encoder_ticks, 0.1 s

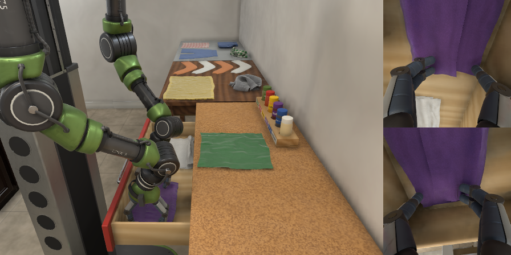R joints -41 -8 64 18 -88 25, 208 -71 729, 6 1 -100, 98 17 6, 70, tips 0 -57 145, 12 31 146, -12 31 146. L joints -34 -18 72 25 -83 34, 167 113 730, 5 1 -100, -98 -17 -5, 71, tips 0 57 145, 12 -31 147, -12 -31 147. Torso joints 815. Base. Camera 480 -663 1369, -20 87 -45, 98 21 -2
1582,1953,2775,2252,1045,2338,70,0,-57,145,12,31,146,-12,31,146,1664,1844,2866,2333,1101,2437,71,0,57,145,12,-31,147,-12,-31,147,815,0,0,2048

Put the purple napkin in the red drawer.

1585,1964,2750,2255,1055,2329,70,0,-57,145,12,31,146,-12,32,146,1671,1858,2835,2336,1106,2423,71,0,57,145,12,-30,147,-12,-32,147,815,0,0,2048
